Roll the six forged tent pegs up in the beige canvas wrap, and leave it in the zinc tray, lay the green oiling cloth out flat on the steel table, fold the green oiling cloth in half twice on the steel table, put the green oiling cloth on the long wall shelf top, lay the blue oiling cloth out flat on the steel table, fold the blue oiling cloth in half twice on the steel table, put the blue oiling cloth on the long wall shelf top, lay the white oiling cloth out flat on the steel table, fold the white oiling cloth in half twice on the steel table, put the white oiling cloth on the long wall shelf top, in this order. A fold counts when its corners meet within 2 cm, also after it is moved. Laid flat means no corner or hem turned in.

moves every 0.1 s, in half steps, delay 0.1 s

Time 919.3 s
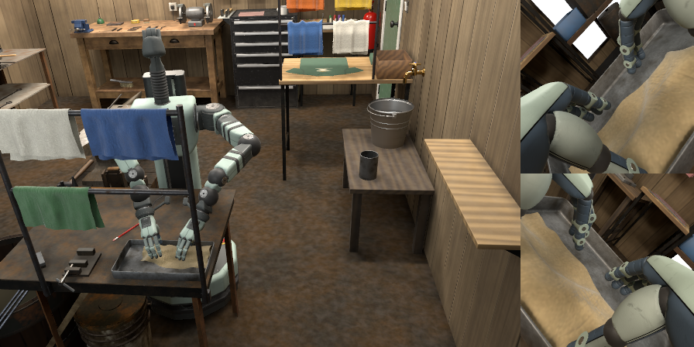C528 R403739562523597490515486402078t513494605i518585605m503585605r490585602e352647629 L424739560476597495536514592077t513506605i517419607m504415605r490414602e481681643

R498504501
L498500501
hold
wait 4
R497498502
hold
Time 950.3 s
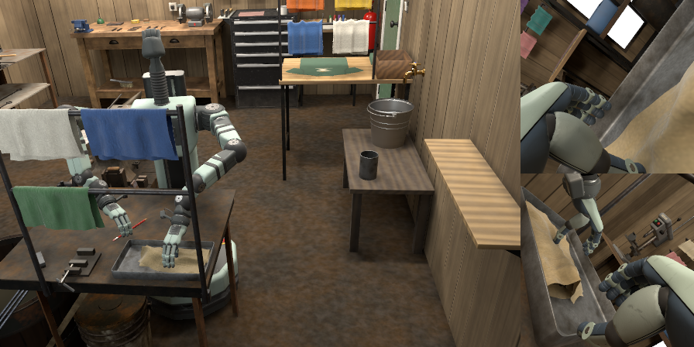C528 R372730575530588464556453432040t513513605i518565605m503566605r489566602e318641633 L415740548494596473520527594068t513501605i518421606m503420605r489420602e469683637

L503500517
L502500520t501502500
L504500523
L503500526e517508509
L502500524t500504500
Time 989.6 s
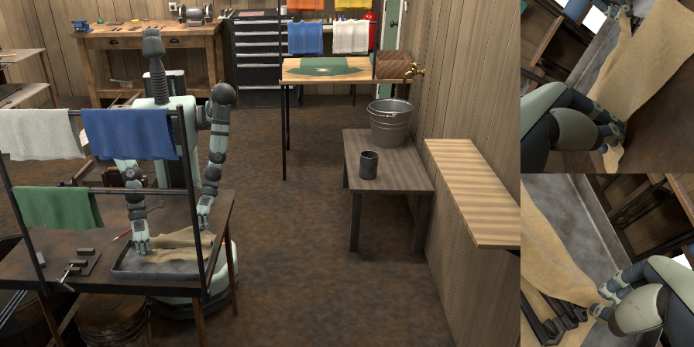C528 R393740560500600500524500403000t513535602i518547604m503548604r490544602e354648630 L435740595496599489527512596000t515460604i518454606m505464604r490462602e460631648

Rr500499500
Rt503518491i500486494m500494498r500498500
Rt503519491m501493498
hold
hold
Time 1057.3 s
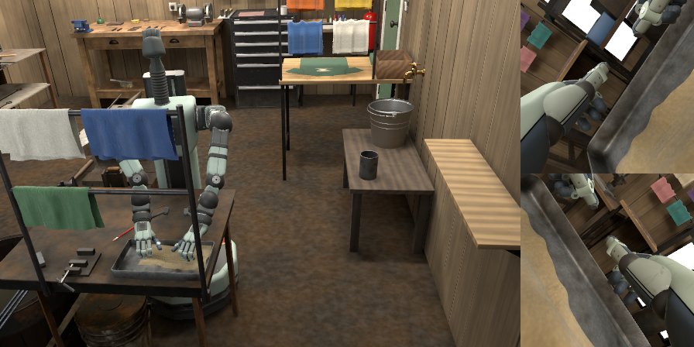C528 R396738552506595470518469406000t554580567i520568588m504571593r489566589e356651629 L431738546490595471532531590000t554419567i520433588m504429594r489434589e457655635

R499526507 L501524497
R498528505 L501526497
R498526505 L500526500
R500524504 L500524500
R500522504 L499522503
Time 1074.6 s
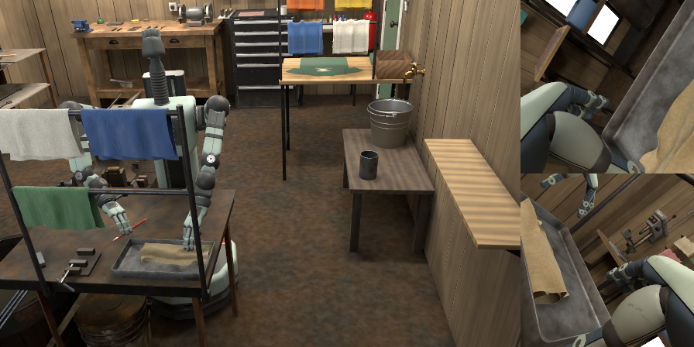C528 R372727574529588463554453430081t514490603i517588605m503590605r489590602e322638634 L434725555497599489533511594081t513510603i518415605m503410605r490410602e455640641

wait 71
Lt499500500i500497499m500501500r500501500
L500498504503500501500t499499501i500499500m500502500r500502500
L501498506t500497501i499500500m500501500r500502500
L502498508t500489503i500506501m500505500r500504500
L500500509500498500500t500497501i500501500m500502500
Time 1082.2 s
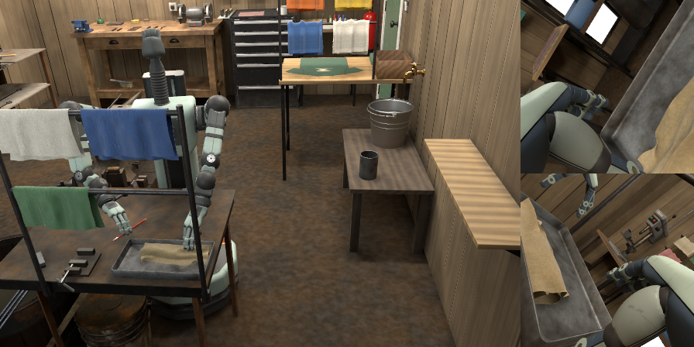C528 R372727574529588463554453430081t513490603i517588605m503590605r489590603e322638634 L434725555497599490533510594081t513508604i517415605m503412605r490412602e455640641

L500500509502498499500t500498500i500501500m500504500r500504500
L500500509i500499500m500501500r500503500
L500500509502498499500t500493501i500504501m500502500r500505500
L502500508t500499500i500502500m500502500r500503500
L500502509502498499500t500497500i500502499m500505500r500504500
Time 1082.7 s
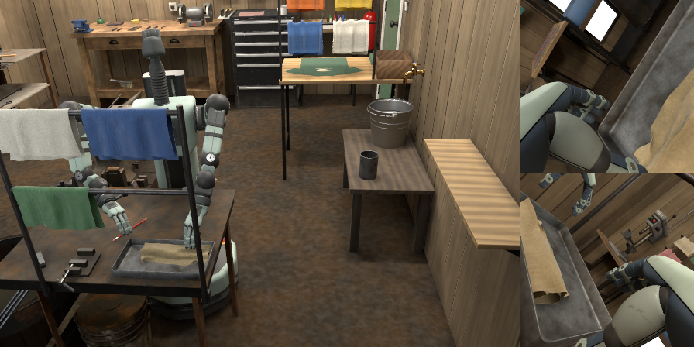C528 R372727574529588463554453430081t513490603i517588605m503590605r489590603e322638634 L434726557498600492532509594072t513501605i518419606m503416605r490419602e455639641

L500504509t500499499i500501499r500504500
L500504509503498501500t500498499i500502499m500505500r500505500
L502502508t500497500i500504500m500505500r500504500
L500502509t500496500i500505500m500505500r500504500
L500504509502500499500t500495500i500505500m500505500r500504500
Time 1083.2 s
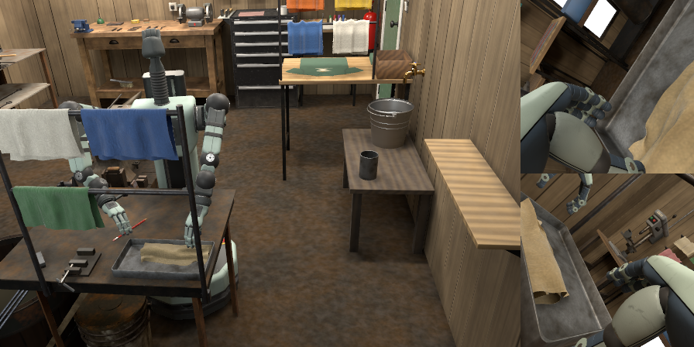C528 R372727574529588463554453430081t513490603i517588605m503590605r489590603e322638634 L434727559498600493530507595063t513498605i517423605m503423605r490425602e455638642

L500506509503498498500i500505500m500505500r500505500
L501506506t500496500i500505500m500505500
L501506506t500496500i500505500m500505500r499504500
L501506506503498501500t500496500i500505500m500505500r499504500
L499506507t500496500i500505500m500505500r500505500
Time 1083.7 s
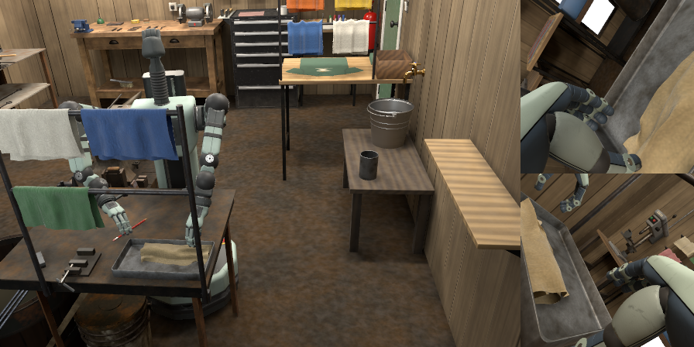C528 R372727574529588463554453430081t513490603i517588605m503590605r489590603e322638634 L435729560498600496529504596048t513492605i517432605m504432605r489432602e455639641

L499506507t500496500i500505500m500505500r500504500
L501506506502498499500t500496500i500505500m500505500r500504500
L501508506t500496500r500503500
L498510505502498499500t500496500i500503500m500503500r500503500
L501512506502498499500t500496500
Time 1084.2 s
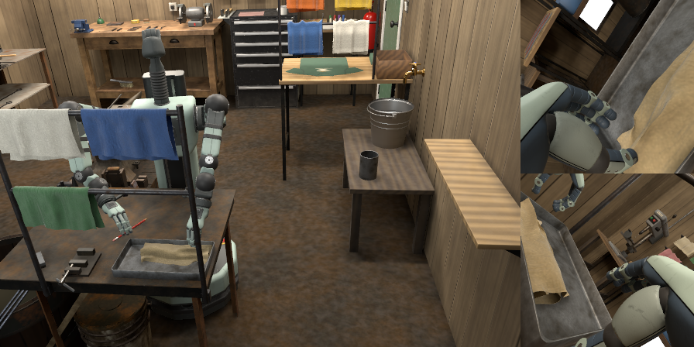C528 R372727574529588463554453430081t513490603i517588605m503590605r489590603e322638634 L435731562499600497528503596036t513486605i517438605m504438605r489437602e454639641

L500514504502498499500i500502500r500503500
L500520504502498499500t500490498i500506499m500504499
L500522504503496501500t500498500i500503500m500503500r500502500
L501520506t500499500i500501500m500501500r500502500
L500516504502498499500t500495499i500503499m500502499
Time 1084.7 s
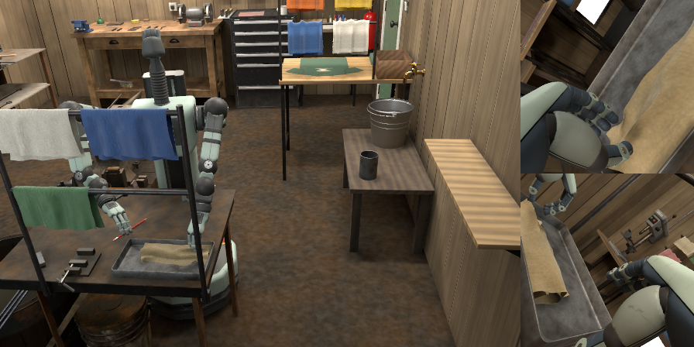C528 R372727574529588463554453430081t513490603i517588605m503590605r489590603e322638634 L435736562499600500525501597025t513480604i517443605m504442605r489441602e454642640

L500512504t499500500i501500500m500501500
L499508503t500498500i500501500
Lt501493499i500504500m500502500
Lt500501500i500499500m500499500
L501498502m500499500
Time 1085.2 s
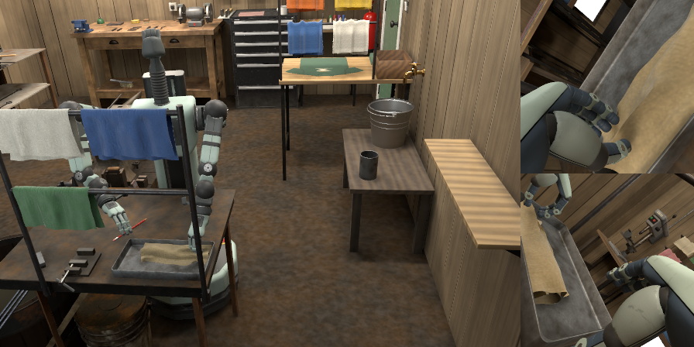C528 R372727574529588463554453430081t513490603i517588605m503590605r489590603e322638634 L435739563500600500525500597018t513475603i518446605m504444605r489442602e453643639

hold
Lt500502501
hold
hold
hold
L501498502
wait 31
L501500502
L501502502
L501504502
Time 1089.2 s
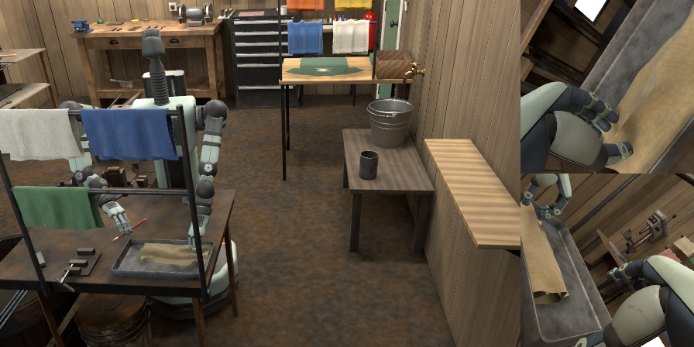C528 R372727574529588463554453430081t513490603i517588605m503590605r489590603e322638634 L435739563500600500525500597024t513479605i518443605m504442605r489442602e453644639

L499504503
L499506503
L499506503
L501504502
L501502502
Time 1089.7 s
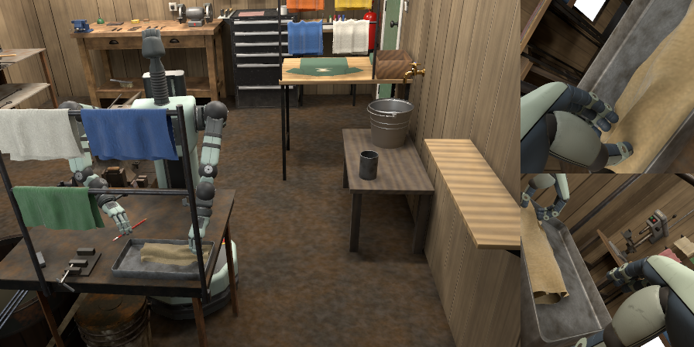C528 R372727574529588463554453430081t513490603i517588605m503590605r489590603e322638634 L435741563500600500525500597024t513479605i518443605m504442605r489442602e453645638

hold
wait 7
Lt500499500i500499500r500502500
Lt500493499i500502500m500501500
Lt500498500i500500501r500501500
Lt500498500i500503500m500503500r500502500
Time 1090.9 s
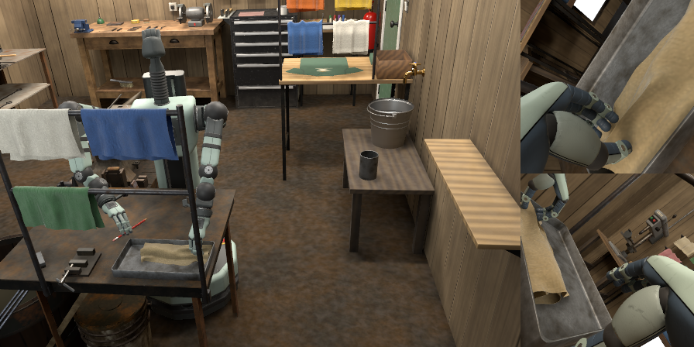C528 R372727574529588463554453430081t513490603i517588605m503590605r489590603e322638634 L435741563500600500525500597020t513476604i518443605m504443605r489444602e453645638

Lt500494498i500503499
Lt499500500i500502500m500501500r500501500
Lt500500501i500502500m500503500r500502500
Lt501498500m500501500
Lt501500500i500501500r500501500
Lt500497499i500501500m500501500r500501500
Lt500492498i500504499m500503499r500502500
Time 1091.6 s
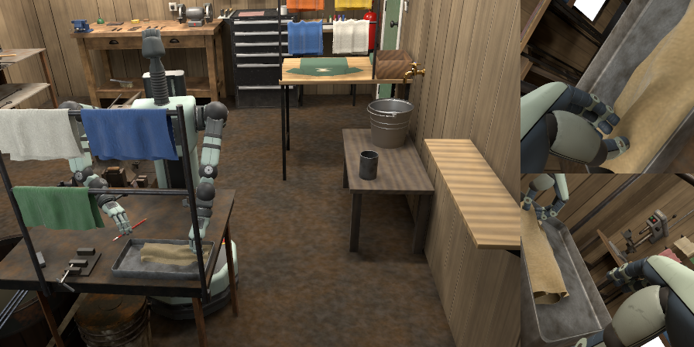C528 R372727574529588463554453430081t513490603i517588605m503590605r489590603e322638634 L435741563500600500525500597014t513472604i518447605m504446605r489446602e453645638

Lt500500501i500502500m500503500
Lt500497500i500502500m500501500
Lt501490496i500506498m500503499r500505500
Lt500501500i500501500m500502500r500502500
Lt500500501m499500500r500504500
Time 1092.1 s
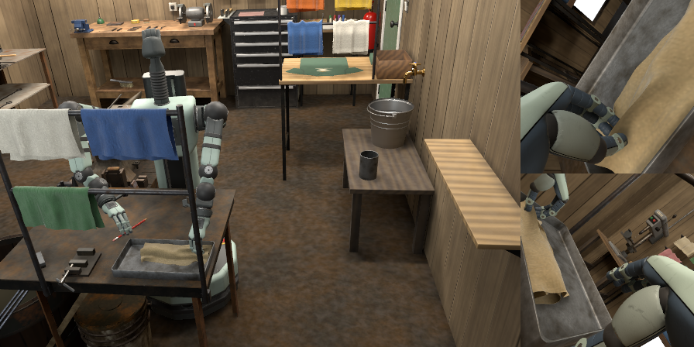C528 R372727574529588463554453430081t513490603i517588605m503590605r489590603e322638634 L435741563500600500525500597001t513464602i518452604m504450604r489451602e453645638

Lt500494498i499503499m500501499
Lt502483492i499509496m500504498r500503500
Lt502485493
Lt502485493i500509497m500504499
hold
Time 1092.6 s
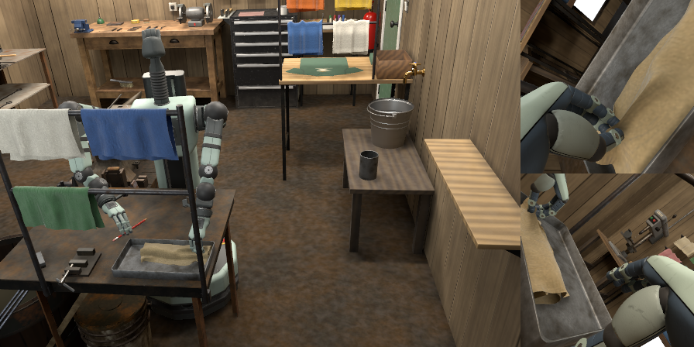C528 R372727574529588463554453430081t513490603i517588605m503590605r489590603e322638634 L435741563500600500525500597000t513463602i517452604m503452604r489454602e453645638

hold
Li499511496m500504499r500501500
hold
Lt502486493r500501500
Lt502485493r500501500
hold
Li500512496
hold
Lm501504498
Lt502485493r500501500
Li498512495
hold
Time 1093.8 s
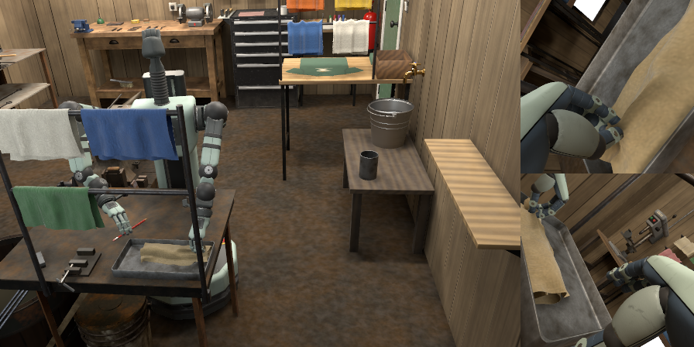C528 R372727574529588463554453430081t513490603i517588605m503590605r489590603e322638634 L435741563500600500525500597000t513461602i518452605m503453604r489457602e453645638

hold
hold
hold
hold
hold
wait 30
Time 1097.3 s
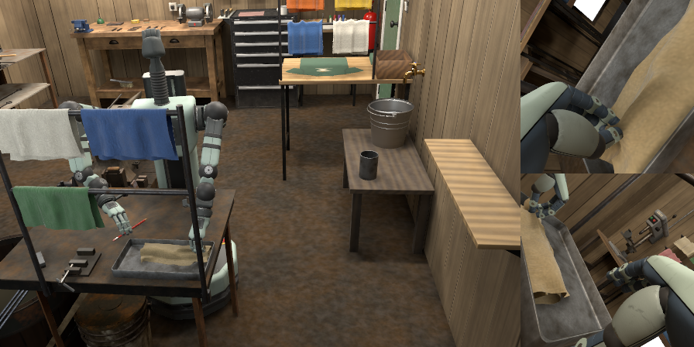C528 R372727574529588463554453430081t513490603i517588605m503590605r489590603e322638634 L435741563500600500525500597000t513461602i518452605m503453604r489457602e453645638

L499496503
L498492501
L499488498
L499484498
L499484498
L499484498
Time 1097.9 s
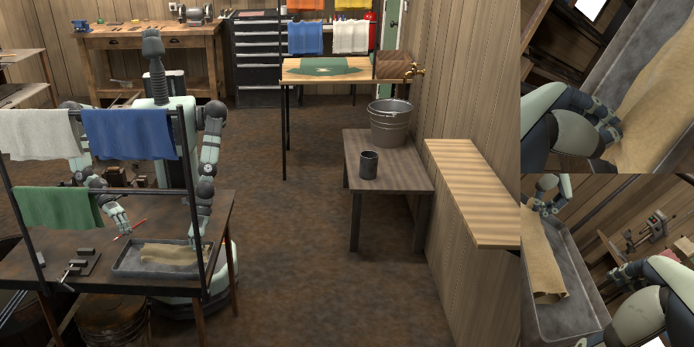C528 R372727574529588463554453430081t513490603i517588605m503590605r489590603e322638634 L435739562500600500525500597000t513461602i518452605m503453604r489457602e453644638

L499482498
L499484498
L499486498
L499490498
hold
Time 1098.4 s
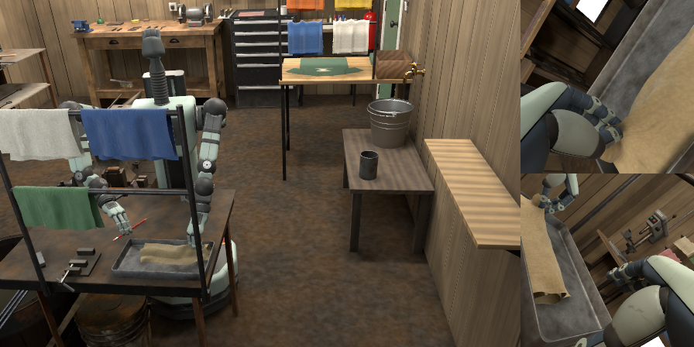C528 R372727574529588463554453430081t513490603i517588605m503590605r489590603e322638634 L434735561500600500525500597000t513461602i518452605m503453604r489457602e453642639

L501496502
hold
hold
hold
hold
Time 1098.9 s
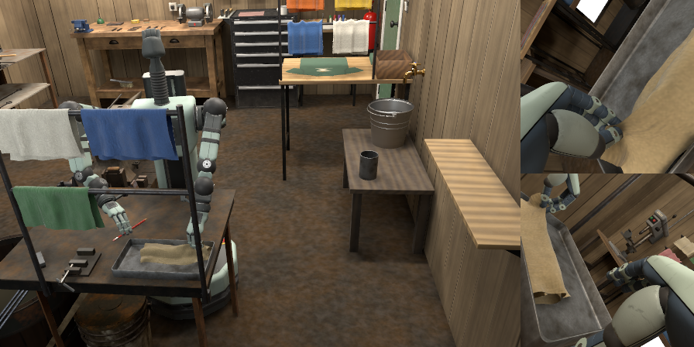C528 R372727574529588463554453430081t513490603i517588605m503590605r489590603e322638634 L434735561500600500525500597000t513461602i518452605m503453604r489457602e453642639

hold
hold
hold
hold
hold
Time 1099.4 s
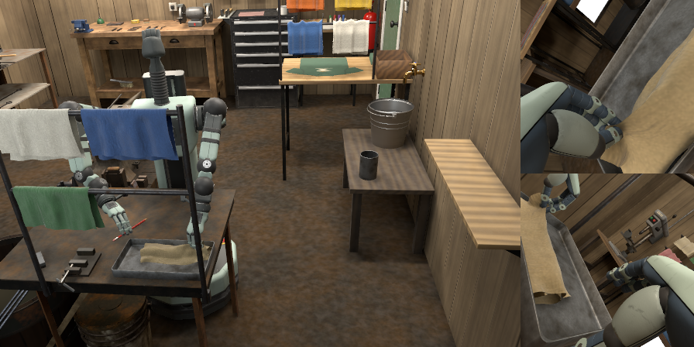C528 R372727574529588463554453430081t513490603i517588605m503590605r489590603e322638634 L434735561500600500525500597000t513461602i518452605m503453604r489457602e453642639

hold
hold
hold
hold
hold
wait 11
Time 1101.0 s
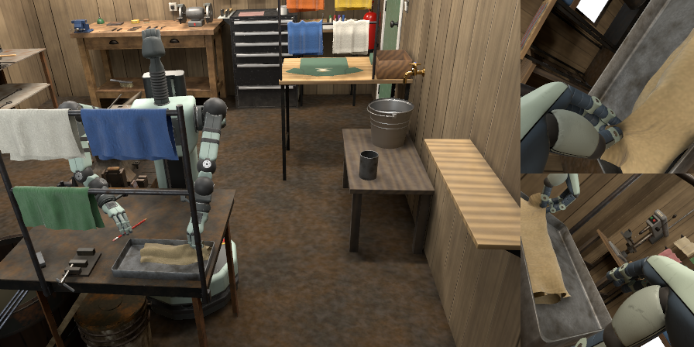C528 R372727574529588463554453430081t513490603i517588605m503590605r489590603e322638634 L434735561500600500525500597000t513461602i518452605m503453604r489457602e453642639

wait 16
L499498503
L500498504
L499496507
L502494512
L503492517
L503490521
L502492524
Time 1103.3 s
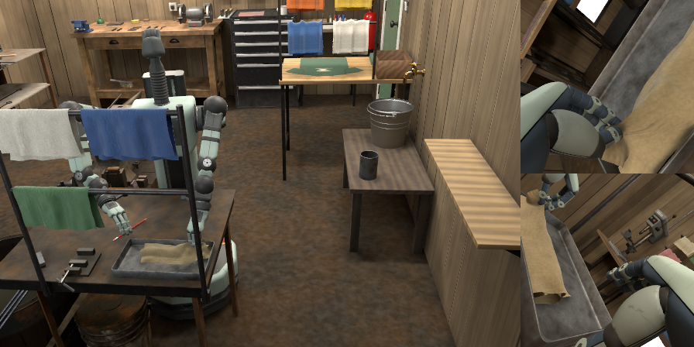C528 R372727574529588463554453430081t513490603i517588605m503590605r489590603e322638634 L435734564500600500525500597000t513461602i518452605m503453604r489457602e453639641

L502494524
L504496523
L505496520
L504498519
L502498515
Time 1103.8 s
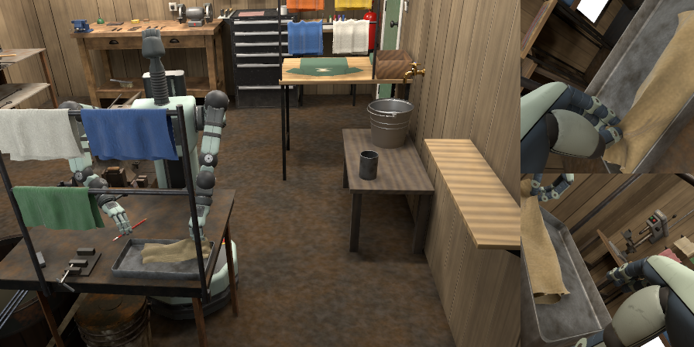C528 R372727574529588463554453430081t513490603i517588605m503590605r489590603e322638634 L435733569500600500525500597000t513461602i518452605m503453604r489457602e454636643

L500498509
hold
hold
hold
hold
